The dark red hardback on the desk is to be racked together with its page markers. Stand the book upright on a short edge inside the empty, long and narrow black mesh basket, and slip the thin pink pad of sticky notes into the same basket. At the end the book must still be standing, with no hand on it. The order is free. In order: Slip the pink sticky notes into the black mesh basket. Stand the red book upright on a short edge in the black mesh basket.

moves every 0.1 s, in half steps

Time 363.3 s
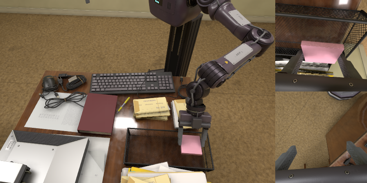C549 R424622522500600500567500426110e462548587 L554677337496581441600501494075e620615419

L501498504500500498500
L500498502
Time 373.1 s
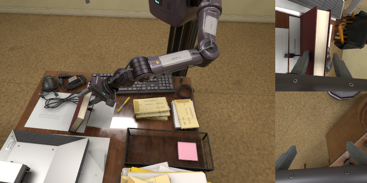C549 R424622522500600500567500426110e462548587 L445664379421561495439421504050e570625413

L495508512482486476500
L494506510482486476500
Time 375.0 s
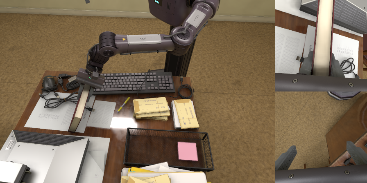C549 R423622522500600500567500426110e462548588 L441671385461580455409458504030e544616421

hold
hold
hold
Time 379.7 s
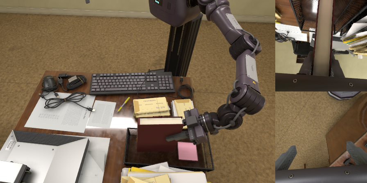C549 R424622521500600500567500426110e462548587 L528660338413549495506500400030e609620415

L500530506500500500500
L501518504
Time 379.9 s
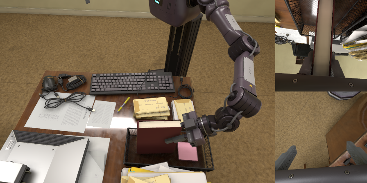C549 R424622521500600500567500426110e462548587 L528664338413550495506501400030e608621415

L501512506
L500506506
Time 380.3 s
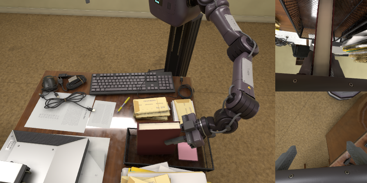C549 R424622522500600500567500426110e462548587 L528666338414550495506500400030e607622415

L501504504
hold
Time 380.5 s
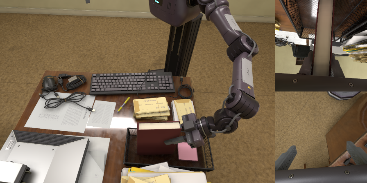C549 R424622522500600500567500426110e462548587 L528666338413550495506500400030e607622415

hold
L501496504
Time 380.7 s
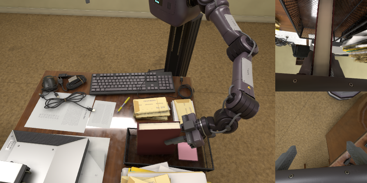C549 R424622522500600500567500426110e462548587 L528666338413550495506500400030e607622415

hold
hold
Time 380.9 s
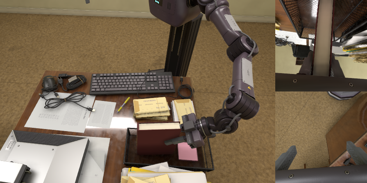C549 R424622521500600500567500426110e462548587 L528666338413550496506501400030e607622415

hold
L501494506
hold
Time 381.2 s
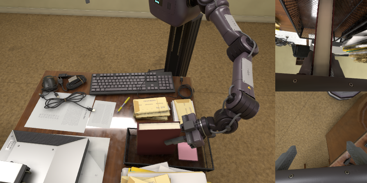C549 R424622522500600500567500426110e462548587 L528666338414550495505500400030e607622415

hold
hold
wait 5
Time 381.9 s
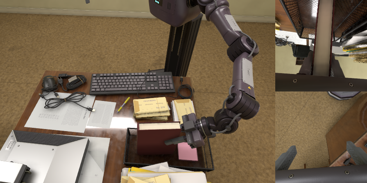C549 R424622521500600500567500426110e462548587 L528666338413550495506501400030e607622415

L501496506500500500530
hold
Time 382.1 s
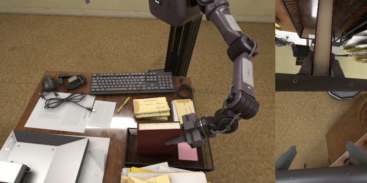C549 R424622522500600500567500426110e462548587 L528666338414550495505500400030e607622415

hold
hold
hold
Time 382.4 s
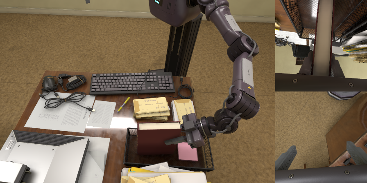C549 R424622522500600500567500426110e462548587 L528666338414550495506500400030e607622415

hold
hold
hold
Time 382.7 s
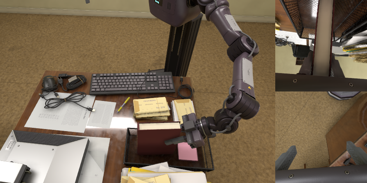C549 R424622522500600500567500426110e462548587 L528666338413550495506500400032e607622415

hold
hold
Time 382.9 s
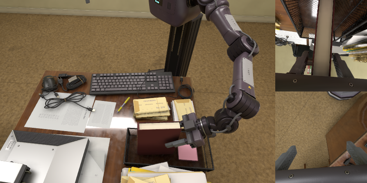C549 R424622522500600500567500426110e462548587 L528666338413550495506500400060e607622415

L499500504
hold
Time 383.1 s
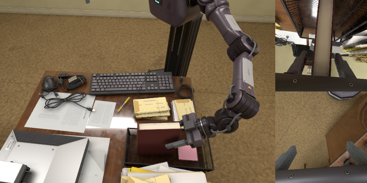C549 R424622522500600500567500426110e462548587 L528666338413550496506501400060e607622415

L505496505
L516492504
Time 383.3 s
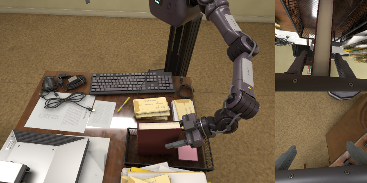C549 R424622521500600500567500426110e462548587 L528666338413550496505501400060e607622415

L532480504
L549464506
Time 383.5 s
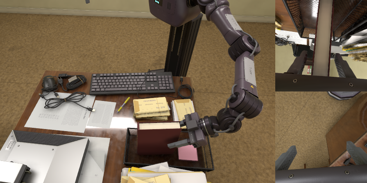C549 R424622522500600500567500426110e462548587 L532664338413550496506501400060e609621415

L566448508
L577438510
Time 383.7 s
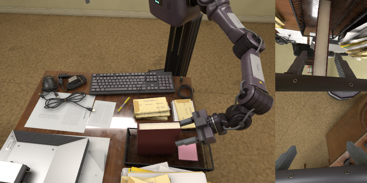C549 R424622521500600500567500426110e462548587 L539659339414550495506501400060e614618416

L573438511
L556450511e530464511
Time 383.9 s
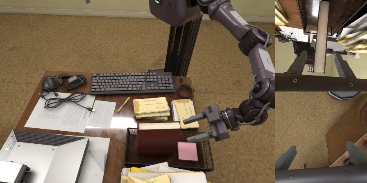C549 R424622522500600500567500426110e462548587 L547652339414550495506500400060e618614418

L537468507e520472507
Le505488503
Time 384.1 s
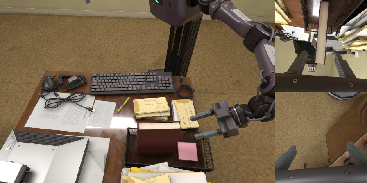C549 R424622522500600500567500426110e462548587 L552649340414550495506500400060e621611419

L503496503
hold
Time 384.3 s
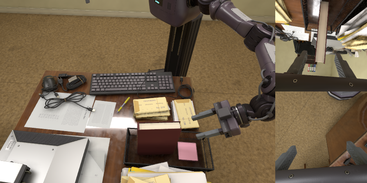C549 R424622522500600500567500426110e462548587 L552648340414550495506501400060e621610419

R501500504
hold
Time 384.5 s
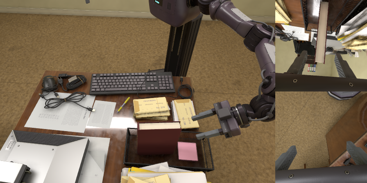C549 R424622522500600500567500426110e462548587 L552649339414550496506501400060e621610419

hold
hold
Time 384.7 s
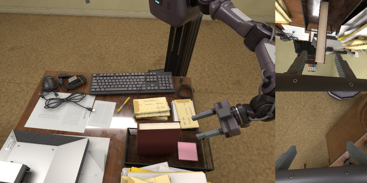C549 R424622522500600500567500426110e462548587 L552648340413550496506501400060e621610419

hold
hold
